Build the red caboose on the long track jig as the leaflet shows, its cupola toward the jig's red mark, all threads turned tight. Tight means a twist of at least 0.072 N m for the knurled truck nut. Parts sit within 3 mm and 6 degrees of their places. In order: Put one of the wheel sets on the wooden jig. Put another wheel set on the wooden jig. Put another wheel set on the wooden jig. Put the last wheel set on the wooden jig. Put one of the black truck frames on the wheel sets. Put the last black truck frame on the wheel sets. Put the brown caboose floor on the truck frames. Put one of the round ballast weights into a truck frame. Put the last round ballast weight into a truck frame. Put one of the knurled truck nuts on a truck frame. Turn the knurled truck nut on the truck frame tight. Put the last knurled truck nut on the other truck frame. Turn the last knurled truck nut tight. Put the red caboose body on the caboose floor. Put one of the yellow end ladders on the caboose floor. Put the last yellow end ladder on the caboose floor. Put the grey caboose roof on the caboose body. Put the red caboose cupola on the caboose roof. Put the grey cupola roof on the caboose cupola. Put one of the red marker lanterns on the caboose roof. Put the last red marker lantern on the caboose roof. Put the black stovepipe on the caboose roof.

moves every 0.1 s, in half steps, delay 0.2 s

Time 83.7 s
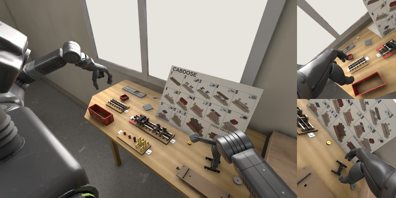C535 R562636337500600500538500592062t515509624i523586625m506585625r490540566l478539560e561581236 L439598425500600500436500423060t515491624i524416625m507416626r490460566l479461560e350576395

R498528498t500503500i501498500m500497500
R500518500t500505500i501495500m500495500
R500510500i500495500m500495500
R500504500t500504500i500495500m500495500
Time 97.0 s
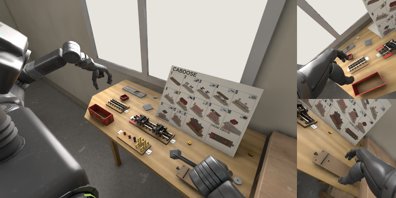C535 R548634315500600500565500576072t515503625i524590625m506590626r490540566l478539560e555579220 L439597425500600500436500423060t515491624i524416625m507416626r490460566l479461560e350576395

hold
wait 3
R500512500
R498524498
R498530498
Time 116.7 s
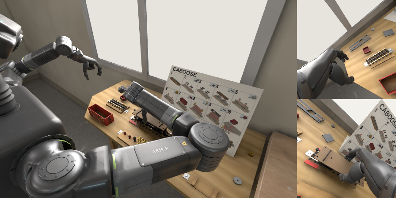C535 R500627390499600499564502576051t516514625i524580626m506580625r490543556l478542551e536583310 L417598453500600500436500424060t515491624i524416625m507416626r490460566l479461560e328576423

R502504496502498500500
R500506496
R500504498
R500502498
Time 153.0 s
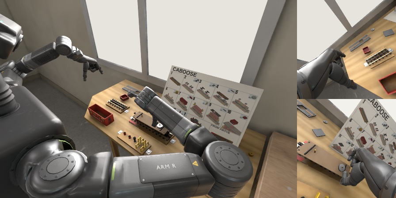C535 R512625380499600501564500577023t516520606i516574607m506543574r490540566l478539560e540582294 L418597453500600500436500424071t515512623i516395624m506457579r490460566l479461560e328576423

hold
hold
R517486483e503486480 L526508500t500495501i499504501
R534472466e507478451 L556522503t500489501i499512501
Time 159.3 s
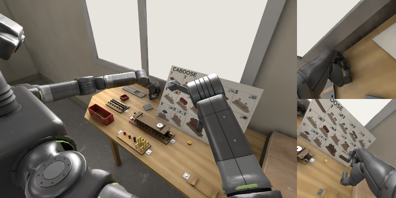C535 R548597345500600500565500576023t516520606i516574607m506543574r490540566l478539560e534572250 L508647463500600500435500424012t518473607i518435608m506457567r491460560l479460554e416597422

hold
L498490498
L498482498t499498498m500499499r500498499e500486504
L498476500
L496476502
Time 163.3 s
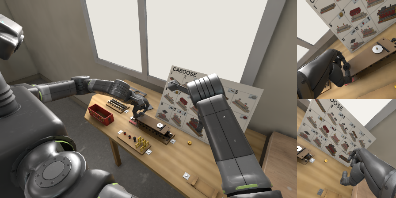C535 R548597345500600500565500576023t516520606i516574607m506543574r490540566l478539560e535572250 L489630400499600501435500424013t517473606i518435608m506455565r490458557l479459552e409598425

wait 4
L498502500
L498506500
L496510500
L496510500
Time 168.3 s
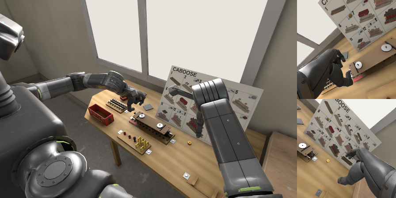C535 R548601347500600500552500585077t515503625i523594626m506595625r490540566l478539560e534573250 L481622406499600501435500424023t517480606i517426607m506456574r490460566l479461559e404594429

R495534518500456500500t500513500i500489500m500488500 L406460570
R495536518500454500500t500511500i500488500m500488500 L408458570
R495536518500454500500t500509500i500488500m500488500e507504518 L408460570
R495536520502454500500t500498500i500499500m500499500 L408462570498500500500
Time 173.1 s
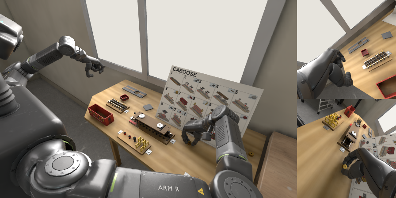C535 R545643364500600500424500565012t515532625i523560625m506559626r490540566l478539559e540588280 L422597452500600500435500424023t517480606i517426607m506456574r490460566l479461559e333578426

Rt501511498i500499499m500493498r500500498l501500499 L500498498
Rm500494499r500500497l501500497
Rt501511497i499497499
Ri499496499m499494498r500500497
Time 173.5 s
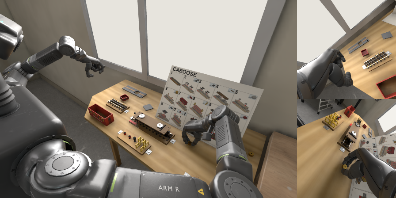C535 R545643364500600500424500565011t516533625i524560625m507558626r490540565l479539558e540588280 L422597452500600500435500424023t517480606i517426607m506456574r490460566l479461559e333578426

Rm499494497r500500497l501500498
Rl501501498
Rt500511497r500500497l500501498
Rl500500498
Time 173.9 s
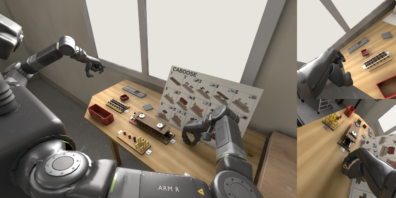C535 R545643364500600500424500565010t516533625i524560625m506558626r490540561l479539555e540588279 L422597452500600500435500424023t517480606i517426607m506456574r490460566l479461559e333578426

Rr500501497l500500498
hold
R500494498m500493497r500501498l500501498
R500484498
R500474498r500501498
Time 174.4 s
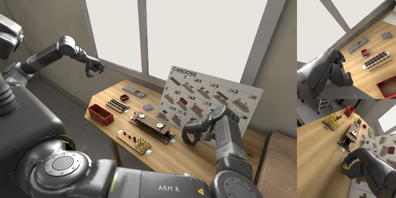C535 R545643364500600500424500565010t516533625i524560625m506558626r490541558l479540553e540588280 L422597452500600500435500424023t517480606i517426607m506456574r490460566l479461559e333578426

R498464500l500501499
R490458503500492500500i499496498
R477454509500480500500r499501499
R461452518500466500500
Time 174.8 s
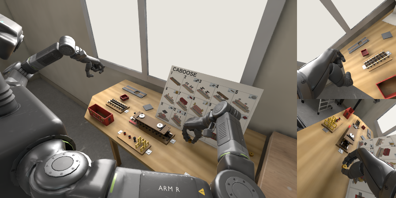C535 R545636364500600500423500563010t516533625i524559625m506558626r490542556l478541551e540586280 L423597452500600500435500424023t517480606i517426607m506456574r490460566l479461559e333578426

R445448525500452500500
R436448530500444500500t500512496r500501500e498480566
R432450530500440500500
R432458530500440500500i499495499m500492497
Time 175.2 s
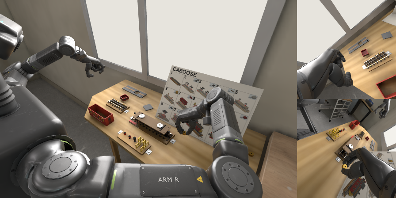C535 R537628368500600500409500541010t516533625i523559625m506558626r490542556l478542551e541585286 L423597452500600500435500424023t517480606i517426607m506456574r490460566l479461559e333578426

R432464530500440500500
R432468530500442500500
R434476530500442500500t500513496m499492496
R441492526500450500500e476490568
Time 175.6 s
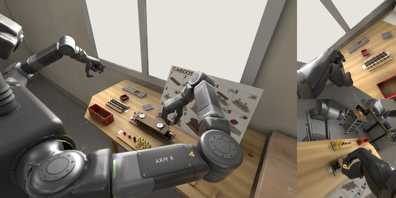C535 R521619376500600501400500495010t516533625i523559625m507558626r490543556l478542551e538581306 L422597452500600500435500424023t517480606i517426607m506456574r490460566l479461559e333578426

R457510519500462498500
R477522509500478498500
R490526501500490500500
R500520496
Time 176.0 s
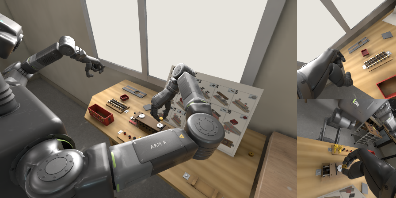C535 R512620381501600501406501467010t516533625i523559625m506557626r490543556l478542551e534580317 L422597452500600500435500424023t517480606i517426607m506456574r490460566l479461559e333578426

R502510496
R500504498
hold
R500500498
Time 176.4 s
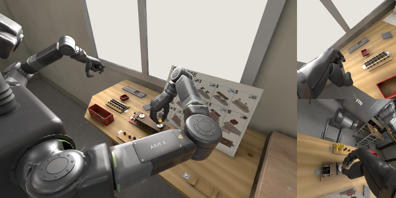C535 R512623381501600501406501466010t516533625i523559625m506557626r490543556l478542551e533582317 L422597452500600500435500424023t517480606i517426607m506456574r490460566l479461559e333578426

hold
Rt499512496m500492496
hold
hold
hold
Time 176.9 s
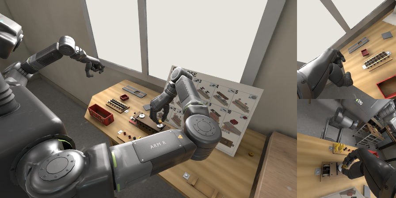C535 R512624381501600501406501466010t515533625i523559625m506557626r490543556l478542551e533582317 L422597452500600500435500424023t517480606i517426607m506456574r490460566l479461559e333578426

hold
hold
R500500498498500500500
R500504498496500502500
R500508498
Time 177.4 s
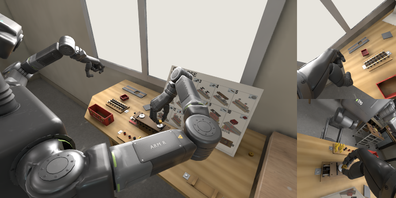C535 R512624381501600501406501466010t515533625i523559625m507557625r490543556l478542551e533582317 L422597452500600500435500424023t517480606i517426607m506456574r490460566l479461559e333578426

R500508496
R500506496
R500506496
R502504498
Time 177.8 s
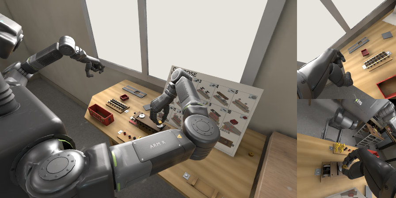C535 R511625381500600499406499466010t515533625i523559625m507557625r490543556l478542551e533583318 L422597452500600500435500424023t517480606i517426607m506456574r490460566l479461559e333578426

R502502498
hold
hold
hold
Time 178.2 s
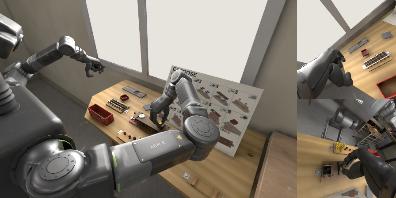C535 R511626381500600499406499466010t515533625i523559625m507557626r490543556l478542551e533584318 L422597452500600500435500424023t517480606i517426607m506456574r490460566l479461559e333578426

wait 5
R502498496
hold
Rt501512497i500496499m499491496
hold
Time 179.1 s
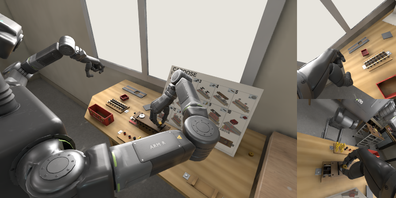C535 R512626381500600499406499466010t515533624i523559625m507558626r490543556l478542551e533584318 L422597452500600500435500424023t517480606i517426607m506456574r490460566l479461559e333578426

hold
hold
R500500498t501517495i499494498m500489495
R500502498t501518494m500488494
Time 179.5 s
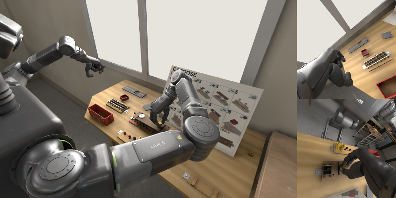C535 R512626381500600499406499466010t515533625i524559625m506557626r490543556l478542551e533584318 L422597452500600500435500424023t517480606i517426607m506456574r490460566l479461559e333578426

R500504498498500502500i498493497
hold
R502500496
R502500496500504500500
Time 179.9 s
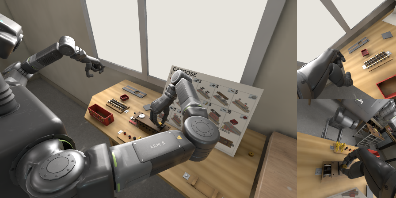C535 R511627381499600498406498466010t515533625i524559625m507558626r490543556l478542551e533584318 L422597452500600500435500424023t517480606i517426607m506456574r490460566l479461559e333578426

R502500496500518500500
R502500496500540500500
R502500496500574500500e526504434
R502500496500600498500
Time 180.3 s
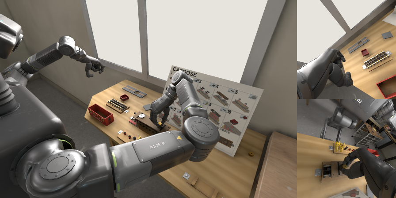C535 R511627381498600498403498474010t515533625i523559625m507558626r490543556l478542551e534585315 L422597452500600500435500424023t517480606i517426607m506456574r490460566l479461559e333578426

R502500494500616500500
R502500494502618500500e523494390
R502500494502612500500
R502500496500604500500
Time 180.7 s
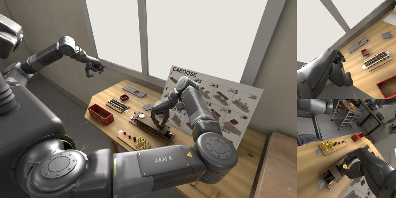C535 R512627381498600499410499543010t515533625i523559625m507558626r490543556l478542551e540585295 L422597452500600500435500424023t517480606i517426607m506456574r490460566l479461559e333578426

R500500496500598502500
R500500496502590502500
R500500496502586500500t503518494i499494498m498487493
R500500496500588500500
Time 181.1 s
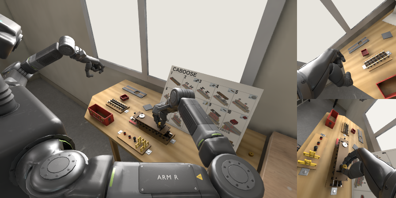C535 R512627381498600500460499592010t515534625i523559625m507558626r490543556l478542551e541582282 L422597452500600500435500424023t517480606i517426607m506456574r490460566l479461559e333578426

R498500496500590500500
R498500498500594500500
R498500498500604500500
R500500498500612500500t500517495
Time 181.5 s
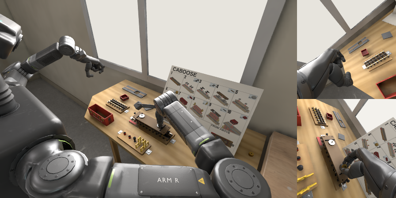C535 R512627380499600501513499599009t516534625i523559625m506557625r490543556l478542551e541581283 L422597452500600500435500424023t517480606i517426607m506456574r490460566l479461559e333578426

R500498500500618498500e481514613
R498500500500620498500e473490624
R498500500500618500500e467456620
R500498498498610500500t500512497i499496499m500493497e464436604
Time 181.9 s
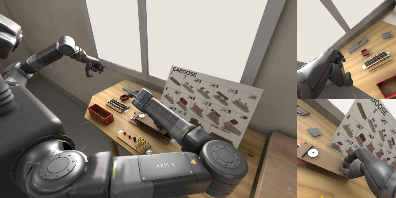C535 R511627380500600502584499554009t517533625i523559625m506557625r490543556l478542551e538584305 L422597452500600500435500424023t517480606i517426607m506456574r490460566l479461559e333578426

R500498498498586498500t500503499i500499500m500498499e468442576
R500498498498556498500t500499500i500501500m500501500e477458547
R500498498500528500500t500499500i500502500m500501500
R502498496498504502500t501498500i500503500m500502500e496484506
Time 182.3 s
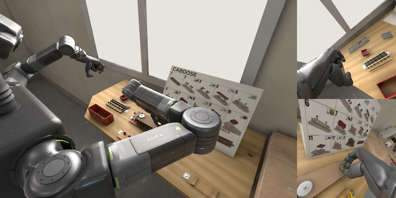C535 R511627381502600502599498488011t516532625i523559625m506558625r490543556l478542551e532573321 L422597452500600500435500424023t517480606i517426607m506456574r490460566l479461559e333578426

R502500496496482504500t501498500i500503500m500502500e504468492
R502498498496456504500t500495499i500504500m500505499r500499502l500499501
R500498498498422502500t499497499i500502500m500505500r500500504l501497503e523474447
R500498498500396502500t499499499r500499505l501498505
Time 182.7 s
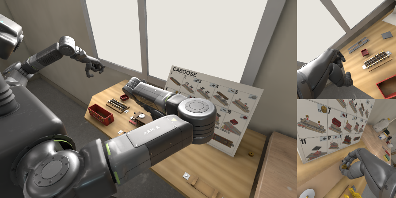C535 R512628381501600500599499490017t517530625i523562625m506560625r490543556l478542551e533568320 L422597452500600500435500424023t517480606i517426607m506456574r490460566l479461559e334579426

R500498496500382500500t499501500r500499503l500499503e538486394
R502498496500382500500r500497504l500500502
R500498498502384500500i500501500r500498503l500500502e523500390
R500496498502388502500r500498503
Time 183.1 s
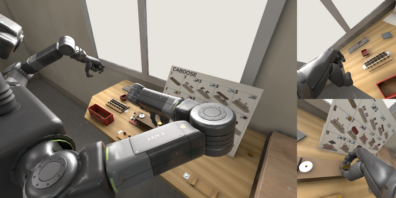C535 R511628381500600499587501550021t516528624i523564625m506564625r490542561l479539555e538565306 L422597452500600500435500424023t517480606i517426607m506456574r490460566l479461559e333579426

R500496498502398502500r500500502
R502498498502412502500r500500502l501500502
R502498500502420502500
R502496500502424500500
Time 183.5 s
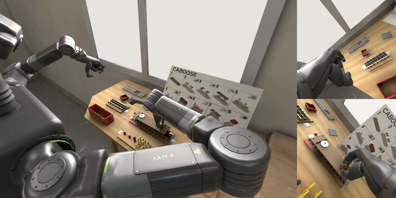C535 R511628380501600499527501596021t515528625i523565625m506564625r490539564l478539557e541566287 L422597452500600500435500424023t517480606i517426607m506456574r490460566l479461559e333578426

R500496500502424500500l500500501
R500498500502424500500l500500501e502532508
R500500498500418500500e501562524
R500500498500408500500e498576540
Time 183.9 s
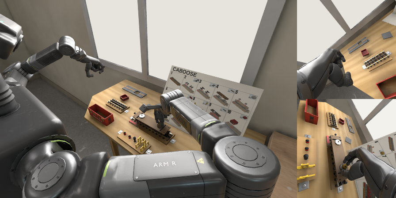C535 R512627381501600500466500594021t515528625i523565625m506564625r490540566l479539559e541569284 L422597452500600500435500424023t517480606i517426607m506456574r490460566l479461559e333578426

R500498498500400500500
R498500498500390500500
R498498498500382500500
R498498498500380500500e472502608
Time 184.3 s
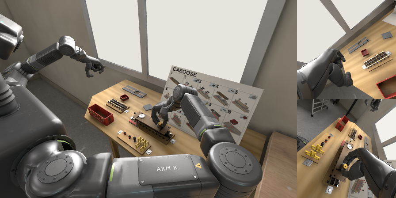C535 R512628380500600500421500562021t515528625i523565625m506564625r490540566l479539559e541579292 L422597452500600500435500424023t517480606i517426607m506456574r490460566l479461559e333579426

R500498498500394500500t500506500i500496500m500495500e470488596
R500496498500424498500
R500498496500452498500t500506500i500496500m500495500
Rt499500499i500495500m500495500
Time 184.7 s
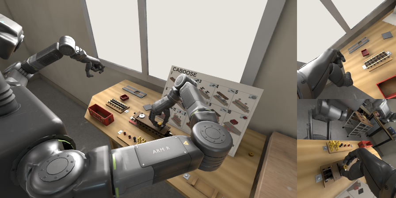C535 R511628381499600501402499480017t515531625i524563625m506562625r490540566l479539559e535580314 L422597452500600500435500424023t517480606i517426607m506456574r490460566l479461559e333578426

Rm500501500
R502498498i500495500
Ri500495500
R500498498500502500500t501506499i500498499m500496499
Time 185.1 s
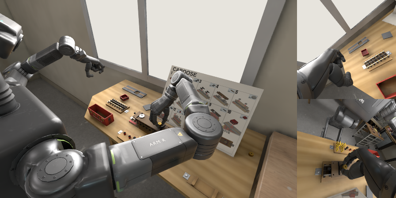C535 R511627380500600500406500466013t515531624i524559625m506560626r490540566l479539559e534580316 L422597452500600500435500424023t517480606i517426607m506456574r490460566l479461559e333578426

R500498498500516500500t501509498i499498498m500494498r500500497l500500497
R498498500500536500500l501500497
R500498498500570500500t501510497i499497498m500495498r500500497e523500443
R500498498500598500500t501511497i499495499m500494498r500500497l501501498
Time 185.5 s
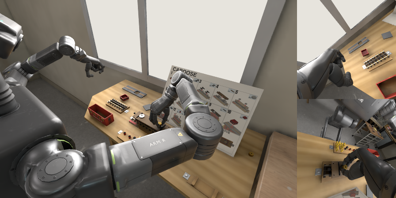C535 R511628381500600500404500473011t515533624i524557625m506559625r490540564l479539558e535580314 L422597452500600500435500424023t517480606i517426607m506456574r490460566l479461559e333578426

R502498496502614500500t501512497m499493498l501501498e530494396
R500498498502616500500t502513496i499494498m499492497r500500497l500500498
R500498498502610500500t502515495i499493497m499491496r500500497l500500498e515476411
R500498498502600500500t502515495l500500498
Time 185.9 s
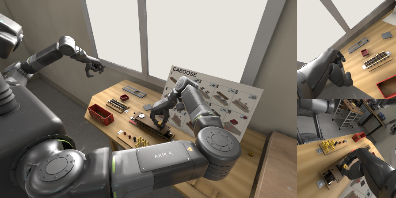C535 R511628381501600500409501540010t515534624i524557625m506559626r490540561l479540555e540579295 L422597452500600500435500424023t517480606i517426607m506456574r490460566l479461559e333579426

R500498498502590500500t501515495r500501498l500501498e503464452
R500498498502584502500r500501498l500501498
R500498498500580502500
R500498498500578500500e500474496
